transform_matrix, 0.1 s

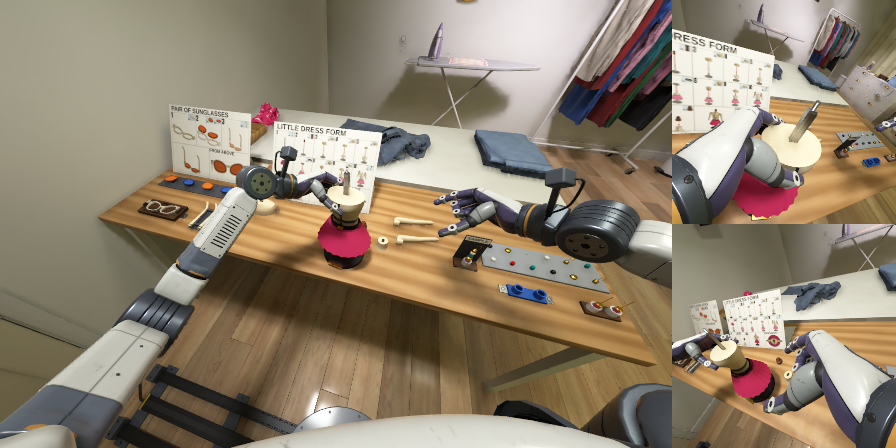R 450 -292 273, 28 77 -58, 94 -34 0, 57, tips 15 -2 125, 15 96 126, 6 44 74, -10 40 66, -21 39 60. L 584 -93 232, -31 -76 -57, -93 38 0, 76, tips 15 -1 125, 21 -96 127, 4 -89 125, -12 -90 122, -28 -102 104. Base. Head -8 46. Camera 130 -11 613, 69 -10 -72, -14 -99 0
right matrix: 0.197 0.940 0.280 0.450 0.544 -0.342 0.766 -0.292 0.815 0.001 -0.579 0.273; gripper: 0.057; thumb: 0.015 -0.002 0.125; index: 0.015 0.096 0.126; middle: 0.006 0.044 0.074; ring: -0.010 0.040 0.066; little: -0.021 0.039 0.060
left matrix: -0.216 -0.926 -0.310 0.584 -0.526 0.378 -0.762 -0.093 0.823 -0.001 -0.568 0.232; gripper: 0.076; thumb: 0.015 -0.001 0.125; index: 0.021 -0.096 0.127; middle: 0.004 -0.089 0.125; ring: -0.012 -0.090 0.122; little: -0.028 -0.102 0.104
base: 0.000 0.000 0.000
head: -0.141 0.799

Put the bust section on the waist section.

right matrix: 0.197 0.940 0.280 0.450 0.544 -0.342 0.766 -0.292 0.815 0.002 -0.579 0.273; gripper: 0.058
left matrix: -0.215 -0.926 -0.310 0.584 -0.527 0.377 -0.762 -0.092 0.822 -0.001 -0.569 0.223; gripper: 0.062; thumb: 0.016 -0.028 0.124; index: 0.020 -0.087 0.128; middle: 0.005 -0.074 0.123
